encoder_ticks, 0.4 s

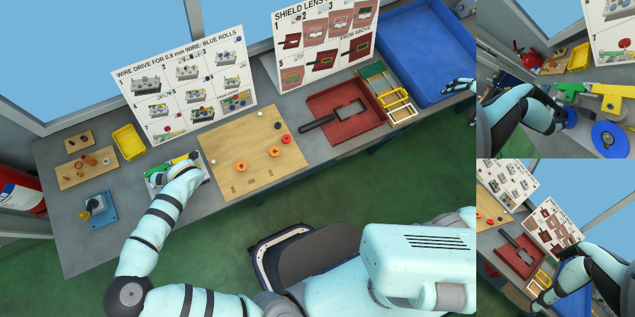R joints -16 97 76 118 147 -125 77, 320 -393 347, 0 0 -100, 100 0 0, 81, tips 13 -10 103, 18 89 104, 3 89 105. L joints 110 80 -109 111 98 -97 145, 512 362 103, -1 -1 -100, -52 -86 1, 8, tips 13 -26 104, 12 -57 104, 5 -36 56. Torso joints 229. Base. Camera 243 240 966, 28 -13 -95, -42 -91 0
1868,3154,2917,3387,3725,631,2922,81,13,-10,103,18,89,104,3,89,105,3305,2957,803,3312,3166,947,3692,8,13,-26,104,12,-57,104,5,-36,56,229,0,0,2048

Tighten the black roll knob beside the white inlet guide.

1868,3154,2910,3388,3718,638,2918,81,13,-10,103,18,89,104,3,89,105,3203,3125,884,3361,2977,1398,2942,0,14,-41,99,14,-44,101,5,-36,54,230,0,0,2048
